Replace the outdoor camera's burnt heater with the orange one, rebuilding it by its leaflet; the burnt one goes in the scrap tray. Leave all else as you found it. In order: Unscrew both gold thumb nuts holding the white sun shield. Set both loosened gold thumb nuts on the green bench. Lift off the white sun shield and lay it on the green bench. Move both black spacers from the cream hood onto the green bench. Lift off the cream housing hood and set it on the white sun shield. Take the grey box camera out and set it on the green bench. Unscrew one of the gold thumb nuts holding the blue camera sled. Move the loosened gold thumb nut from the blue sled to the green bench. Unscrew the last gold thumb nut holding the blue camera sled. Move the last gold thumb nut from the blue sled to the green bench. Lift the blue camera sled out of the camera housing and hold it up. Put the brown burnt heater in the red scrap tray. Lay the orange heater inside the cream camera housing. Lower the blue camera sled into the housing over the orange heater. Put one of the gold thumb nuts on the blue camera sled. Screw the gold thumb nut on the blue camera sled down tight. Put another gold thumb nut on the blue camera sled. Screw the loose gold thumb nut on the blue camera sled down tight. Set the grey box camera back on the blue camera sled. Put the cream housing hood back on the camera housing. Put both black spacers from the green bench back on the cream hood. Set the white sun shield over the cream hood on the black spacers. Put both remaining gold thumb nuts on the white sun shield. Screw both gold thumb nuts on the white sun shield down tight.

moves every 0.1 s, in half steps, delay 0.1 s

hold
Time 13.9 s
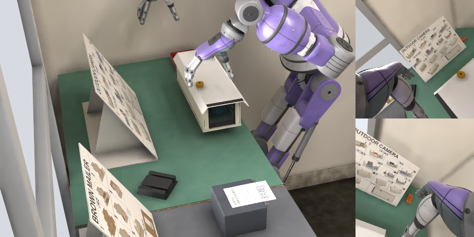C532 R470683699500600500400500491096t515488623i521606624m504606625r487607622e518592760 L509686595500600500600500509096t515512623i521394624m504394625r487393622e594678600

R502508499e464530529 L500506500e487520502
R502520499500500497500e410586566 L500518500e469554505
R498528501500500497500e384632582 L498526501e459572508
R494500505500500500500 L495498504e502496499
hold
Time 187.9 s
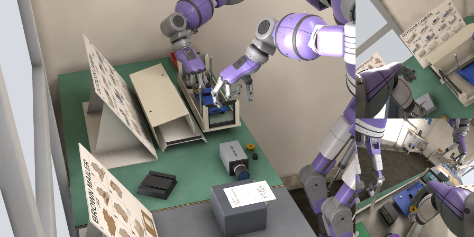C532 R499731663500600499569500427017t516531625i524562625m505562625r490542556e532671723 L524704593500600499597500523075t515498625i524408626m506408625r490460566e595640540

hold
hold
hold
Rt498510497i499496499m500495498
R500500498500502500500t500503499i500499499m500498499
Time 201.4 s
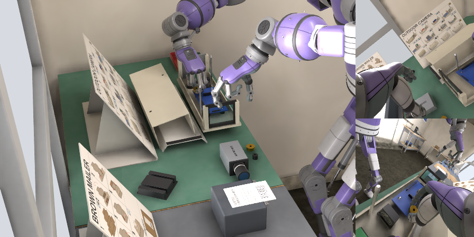C532 R499731663500600500565500424018t516530624i524562625m506563625r489542556e533673724 L524703593500600499597500523075t515498625i524408626m506408625r490460566e595640540

Rt500499500i500501500m500501500r500499500
R500498500502496500500r500499500
R500500500502508500500t500499500i500502500m500502500
R499500498502540500500t500499500i500503500m500503500
R500502500502580500500t499497500i500504500m500504500e527498578
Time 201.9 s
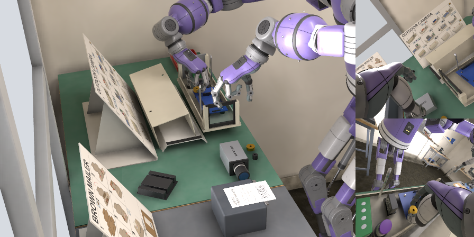C532 R499731662499600500575501433023t517527624i524565625m506565625r489542556e532673723 L524704592500600500597500523075t515498625i524408626m506408625r490460566e595640540

R501500502500608500500
R501500502498612500500m500502500r500500502
R500500500498606500500t499500500i500501500r500499505e540484582
R500500500500594500500t499500500i500501500m500501500r501498506
R500500500500590502500r501498506
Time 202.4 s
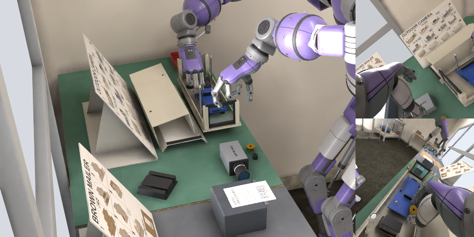C532 R499731663500600502492502400028t515525624i524568625m506568625r490541560e541670744 L525704593500600500597500523075t515498625i524408626m506408625r490460566e595640540

R502500500498584501500r500499505
R502498499498582501500
R502500499498582500500
R500502500500588500500m501500500r500500501
R498500500500596502500
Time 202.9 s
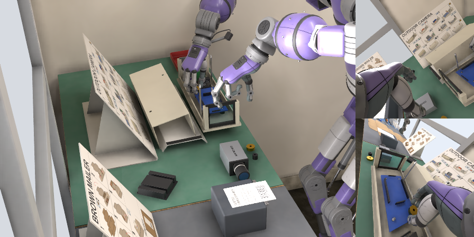C532 R500731663500600501432501427029t515525624i524568625m506569625r490540565e544670748 L525704593500600500597500523075t515498625i524408626m506408625r490460566e595640540

R496498499500604502500
R496498499500610502500
R498500500500614502500
R500500500500606502500t500502500i500498500m500497500e467530414
R500500500502572500500t500504500i500496500m500495500
